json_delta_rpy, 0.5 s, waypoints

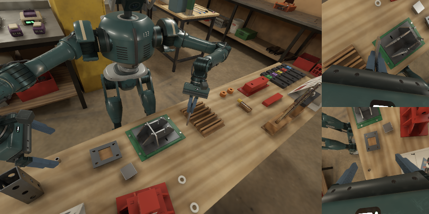R 526 -377 211, -5 48 -87, 100 8 -1, 110. L 479 159 137, 39 -29 -88, -61 -80 0, 6. Base. Camera 851 -211 651, -60 34 -72, 40 91 10

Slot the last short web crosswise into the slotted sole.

{"right": {"position": {"x": -0.3, "y": -0.4, "z": -0.1}}, "left": {"position": {"x": -4.2, "y": -100.2, "z": 17.1}, "rotation": {"roll": -0.1, "pitch": -0.2, "yaw": 35.1}, "grip": 0.00}}
